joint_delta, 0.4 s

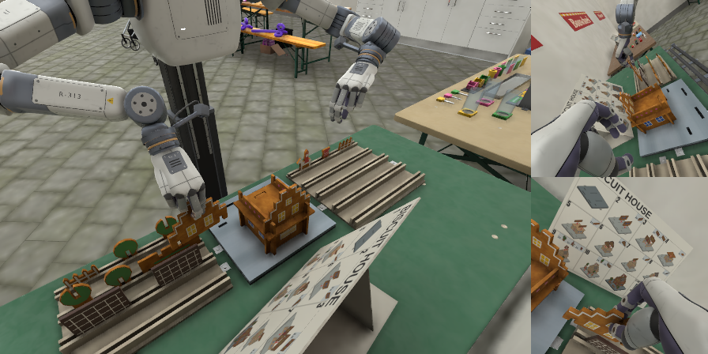R joints 64 63 -93 123 28 -63 78, 484 -242 202, 0 -1 -100, 100 -1 0, 2, tips 14 36 124, 24 51 126, 6 53 124, -10 43 56, -22 42 51. L joints 33 59 -38 108 100 -59 -48, 478 199 274, 6 -21 -98, -25 94 -22, 31, tips 15 -24 124, 24 -71 125, 6 -70 126, -10 -40 66, -21 -39 59. Torso joints 840. Base. Camera 914 -356 618, -64 44 -63, 59 81 -4

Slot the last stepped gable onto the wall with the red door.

R513345509558494310591498t503518493i498491497m500493496r500500500l501500500 L499500500500500501499501t500500500i500500500m500500500r500500500l499500499 B500500500
